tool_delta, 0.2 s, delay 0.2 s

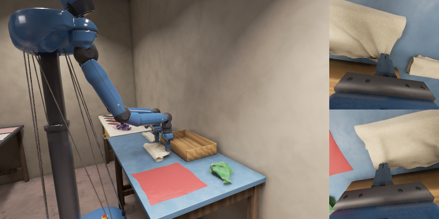R 1 492 1212, 0 100 0, -41 0 91, 2. L -81 491 1398, -1 100 -1, -41 0 91, 2. Base. Camera 541, -1 17 99, 100 4 0

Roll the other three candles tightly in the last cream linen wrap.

R503501518500499500501 L503500520500498500501 B500500500
